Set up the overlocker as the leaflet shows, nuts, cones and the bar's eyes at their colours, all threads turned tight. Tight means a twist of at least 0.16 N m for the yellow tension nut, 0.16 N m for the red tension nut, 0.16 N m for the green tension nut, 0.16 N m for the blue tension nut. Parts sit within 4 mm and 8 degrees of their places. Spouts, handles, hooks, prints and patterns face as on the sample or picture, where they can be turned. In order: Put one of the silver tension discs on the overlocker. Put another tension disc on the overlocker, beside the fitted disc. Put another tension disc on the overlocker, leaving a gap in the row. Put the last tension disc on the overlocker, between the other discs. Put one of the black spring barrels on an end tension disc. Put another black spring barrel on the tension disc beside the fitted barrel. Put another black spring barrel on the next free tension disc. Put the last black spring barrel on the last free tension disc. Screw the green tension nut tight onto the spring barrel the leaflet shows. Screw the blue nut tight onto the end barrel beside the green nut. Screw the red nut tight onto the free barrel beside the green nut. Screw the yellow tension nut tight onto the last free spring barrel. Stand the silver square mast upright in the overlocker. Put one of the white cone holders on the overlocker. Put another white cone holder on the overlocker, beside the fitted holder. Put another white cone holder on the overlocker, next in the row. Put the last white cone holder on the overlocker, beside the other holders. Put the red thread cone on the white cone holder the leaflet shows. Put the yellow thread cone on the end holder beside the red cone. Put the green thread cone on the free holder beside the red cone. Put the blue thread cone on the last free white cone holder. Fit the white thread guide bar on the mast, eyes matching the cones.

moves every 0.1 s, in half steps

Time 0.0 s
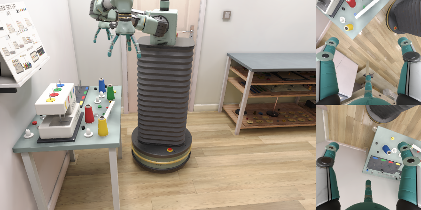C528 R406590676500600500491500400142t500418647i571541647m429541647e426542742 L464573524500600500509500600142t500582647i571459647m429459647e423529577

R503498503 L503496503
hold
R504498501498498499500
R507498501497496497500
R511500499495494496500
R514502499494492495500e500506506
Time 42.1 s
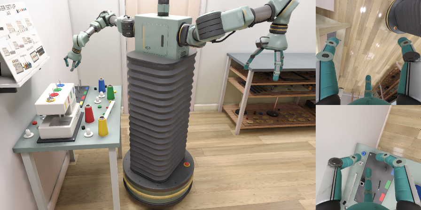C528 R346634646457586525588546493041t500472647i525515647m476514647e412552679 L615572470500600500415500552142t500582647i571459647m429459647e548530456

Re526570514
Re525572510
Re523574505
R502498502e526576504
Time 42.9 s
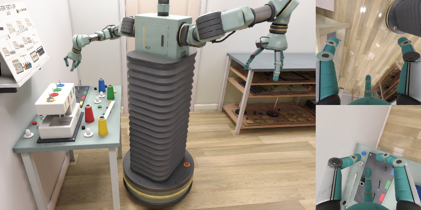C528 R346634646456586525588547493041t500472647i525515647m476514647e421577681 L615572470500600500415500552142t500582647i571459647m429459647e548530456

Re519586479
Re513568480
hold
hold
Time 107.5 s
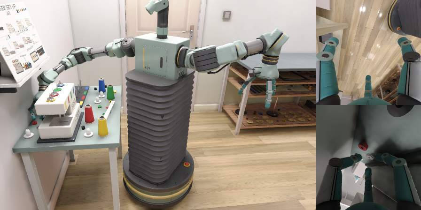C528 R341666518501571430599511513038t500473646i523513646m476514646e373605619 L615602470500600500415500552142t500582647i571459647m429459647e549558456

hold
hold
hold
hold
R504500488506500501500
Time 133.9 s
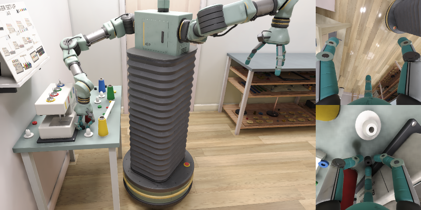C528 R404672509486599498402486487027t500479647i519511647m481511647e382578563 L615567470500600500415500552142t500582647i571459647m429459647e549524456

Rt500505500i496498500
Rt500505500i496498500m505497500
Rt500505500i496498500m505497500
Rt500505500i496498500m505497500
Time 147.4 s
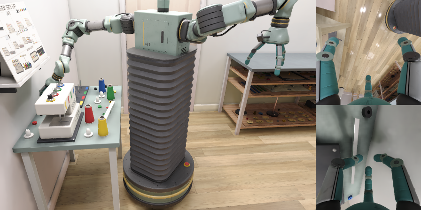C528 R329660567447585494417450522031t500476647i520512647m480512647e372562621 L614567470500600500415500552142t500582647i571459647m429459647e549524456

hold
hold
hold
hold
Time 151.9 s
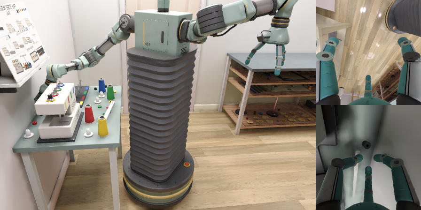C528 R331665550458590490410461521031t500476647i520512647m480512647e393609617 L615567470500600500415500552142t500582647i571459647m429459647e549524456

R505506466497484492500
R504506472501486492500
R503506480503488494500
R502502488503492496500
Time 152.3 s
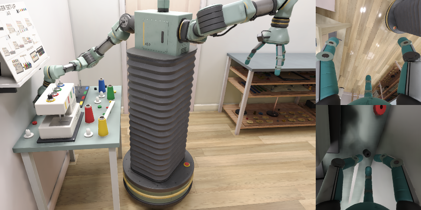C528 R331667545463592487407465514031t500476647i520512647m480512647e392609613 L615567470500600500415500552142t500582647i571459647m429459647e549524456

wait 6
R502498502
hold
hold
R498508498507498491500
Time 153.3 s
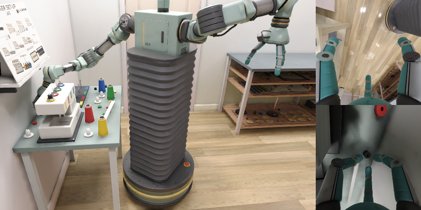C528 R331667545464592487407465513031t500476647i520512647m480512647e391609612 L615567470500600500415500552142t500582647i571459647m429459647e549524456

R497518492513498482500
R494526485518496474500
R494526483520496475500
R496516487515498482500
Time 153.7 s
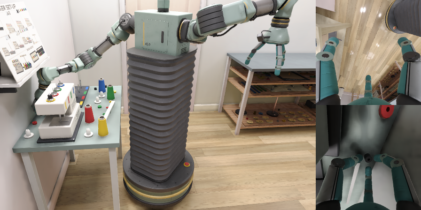C528 R331671543475597494404475509031t500476647i520512647m480512647e390607602 L615567470500600500415500552142t500582647i571459647m429459647e549524456

hold
R502500500503500496500
hold
hold
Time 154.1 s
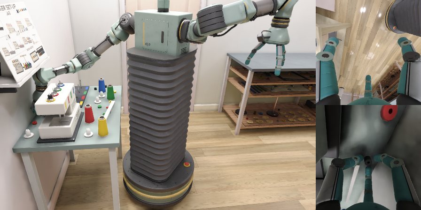C528 R331672542479598498402479508030t500477646i520512647m480512647e389606597 L615567470500600500415500552142t500582647i571459647m429459647e549524456

hold
Rt500504501i495497500m505497500
hold
Rt500505500i495497500
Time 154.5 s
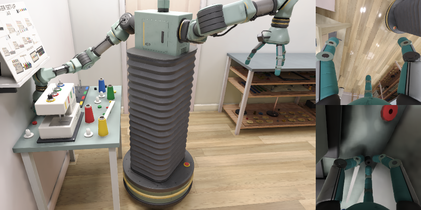C528 R331672542479598498402480508022t500481647i517510647m484510647e389606597 L615567470500600500415500552142t500582647i571459647m429459647e549524456

Rt500506500i495497500m505497500
Rt500506500i495497500m505497500
Rt500505500i495497500m505497500
Rt500502499i496498498m503498498
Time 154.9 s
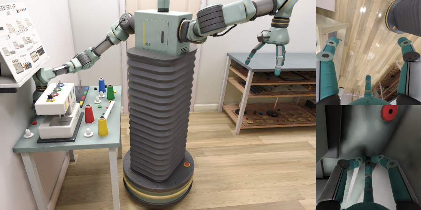C528 R331672542479598498402479508016t500485648i514508648m486508648e389606597 L615567470500600500415500552142t500582647i571459647m429459647e549524456

Rt500505497i492495495m507495495
Rt500508495i488493492m511493493
Rt500509495i488493493
Ri490493494
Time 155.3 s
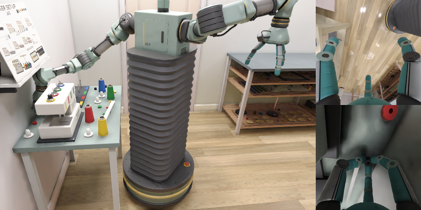C528 R331672542479598498402479508014t500485646i512508646m487507646e389606597 L615567470500600500415500552142t500582647i571459647m429459647e549524456

hold
hold
R504490503498500502500
R503486505495500505500
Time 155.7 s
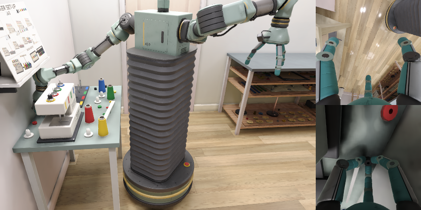C528 R331672542479598497403479508014t500485646i512508646m487507646e389606597 L615567470500600500415500552142t500582647i571459647m429459647e549524456

R505480509492502511500
R504480513490502515500
R504478513487502516500
R506478515485502518500
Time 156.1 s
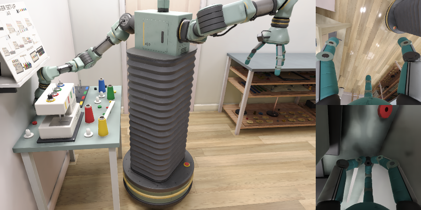C528 R331669544471595492405472510014t500485646i512508646m487507646e390607604 L615567470500600500415500552142t500582647i571459647m429459647e549524456

R506480513486502516500
R506482517487504516500
R502484525492510515500
R501486536496518514500
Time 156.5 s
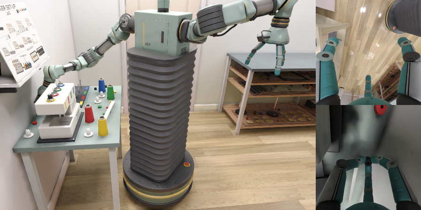C528 R331666547462592487408464515014t500485646i512508646m487507646e391608613 L615567470500600500415500552142t500582647i571459647m429459647e549524456

R497484548500522512500
R498484556504522513500
R497484560506516511500t500509496i491492495
R495484562508512511500
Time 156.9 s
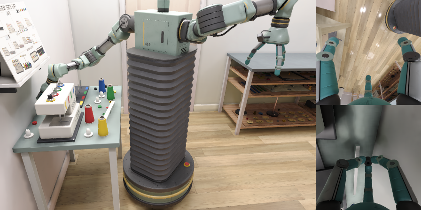C528 R331664555455589494413458525014t500485646i513507646m487507646e393608619 L615567470500600500415500552142t500582647i571459647m429459647e549524456

R495482560506504511500
R495482560504500513500
R501476563500492514500
R509472566500488514500
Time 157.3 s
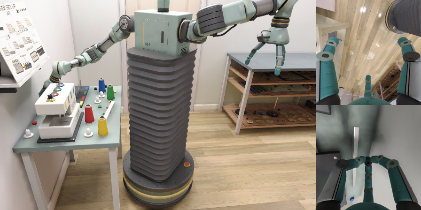C528 R330661565449586495416451523014t500485647i513507647m488507646e393606628 L615567470500600500415500552142t500582647i571459647m429459647e549524456

R527466563500484516500e508452594
R549462554500482516500
R567458540500484514500
R577456527501486508500
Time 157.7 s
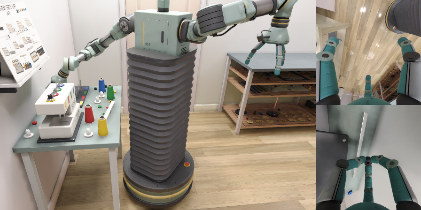C528 R337655574442581490419444516014t500485647i513507647m488507646e395598644 L615567470500600500415500552142t500582647i571459647m429459647e549524456

R581452516500490500500m509493495
R578444505501492494500
R570430488504488488500
R561414469508480487500
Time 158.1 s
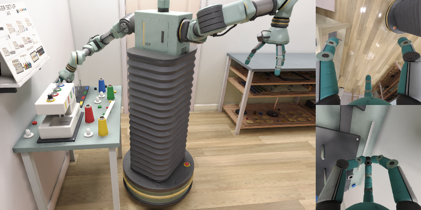C528 R350646574445583487416446510014t500484647i513507647m487507646e396592650 L615567470500600500415500552142t500582647i571459647m429459647e549524456

R553398445510474485500
R545388430512470486500
R538388423514470486500e432454423
R534392422514472488500e442474411
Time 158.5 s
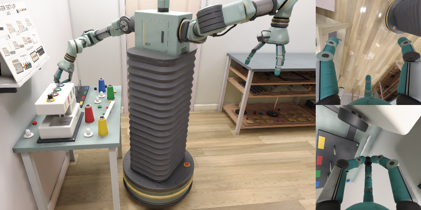C528 R357629562454588485412453493014t500484647i513507647m487507646e386582643 L614567470500600500415500552142t500582647i571459647m429459647e549524456

R532400420514474488500
R531404416512474488500
R529408409512472488500
R531410399512470488500
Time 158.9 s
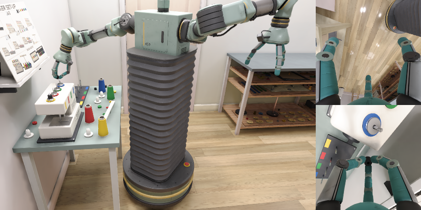C528 R362614549463592486411460476014t500484647i513507647m487507646e378580627 L615567470500600500415500552142t500582647i571459647m429459647e549524456

R532416390512468488500
R534430382510466487500
R534448376508464487500e482472362
R538466366506462485500
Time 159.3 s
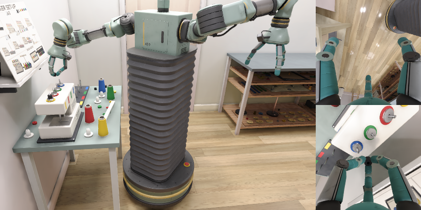C528 R368604529473595485415469457014t500484647i513507647m487507646e373576604 L615567469500600500415500552142t500582647i571459647m429459647e549524456

R540480362506460485500e504484363
R540496368504458484500t500510495i491493495m508493495e517500367
R535510388504462486500e525514386
R525522425502472488500
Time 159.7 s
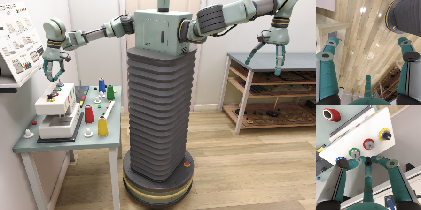C528 R374604508485598484425478438014t500485647i513507647m487507646e374574583 L615567469500600500415500552142t500582647i571459647m429459647e549524456

R514524460501484494500
R506516487
hold
hold
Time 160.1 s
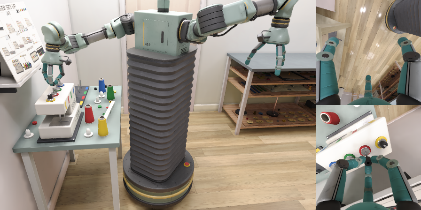C528 R375607504487598484427480434014t500484647i513507647m487507646e376577578 L615567470500600500415500552142t500582647i571459647m429459647e549524457

hold
hold
R500500502500500498500
R500502502503500496500
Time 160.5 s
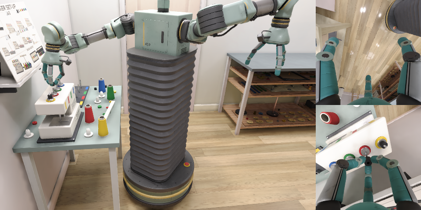C528 R375607504487598484427480434014t500484647i513507647m487507646e376578578 L615567470500600500415500552142t500582647i571459647m429459647e549524457

R498502500505498493500
R498504500505498491500
R500504500506500489500
R500508500
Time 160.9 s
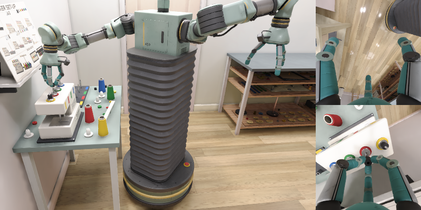C528 R375608504493599487427486434014t500484647i513507647m487507646e376577577 L615567470500600500415500552142t500582647i571459647m429459647e549524456

R500510502
R502512502
R502512502
R502512502
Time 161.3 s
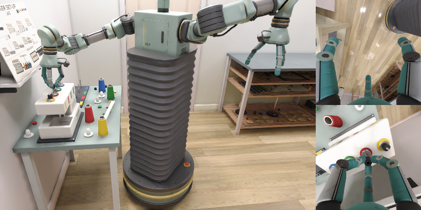C528 R375610504494599487426487434014t500485647i513507647m487507646e377578577 L615567470500600500415500552142t500582647i571459647m429459647e549524456

R500512502
R500514502
R500512502
R502512502
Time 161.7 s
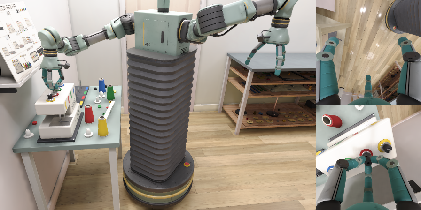C528 R375613504494599487426487434014t500484646i513507647m487507646e377580577 L615567470500600500415500552142t500582647i571459647m429459647e549524457

R501512504
R501516504e511522494
R500496502e501498494
R500496502
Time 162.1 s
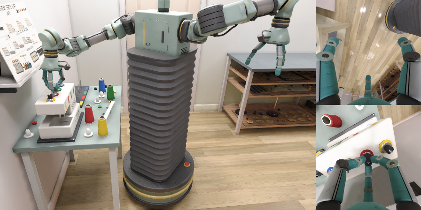C528 R375614504494599487426487434014t500485646i513507647m487507646e378582577 L615567470500600500415500552142t500582647i571459647m429459647e549524456

hold
hold
hold
hold
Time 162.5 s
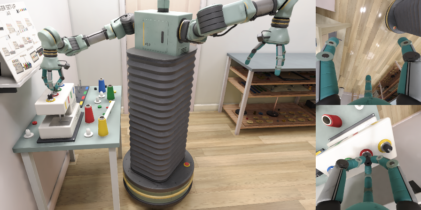C528 R375613504494599487426487434014t500484646i513507647m487507646e377580577 L615567470500600500415500552142t500582647i571459647m429459647e549524457

hold
R499496504
R499498504
R501504504
R502508502m507493496
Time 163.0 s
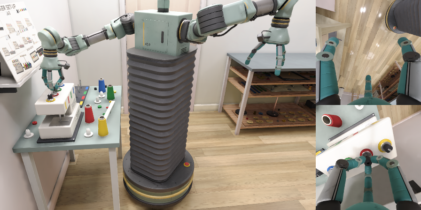C528 R375613504494599487426487434014t500484646i513507647m487507646e377580577 L615567470500600500415500552142t500582647i571459647m429459647e549524457

R502512502
R502512502
R500514502
R500512502
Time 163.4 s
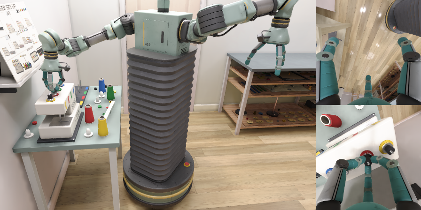C528 R375616504494599487426487434014t500484646i513507647m487507646e378582578 L615567470500600500415500552142t500582647i571459647m429459647e549524456

R499512504
R501506504
hold
R502498502
hold
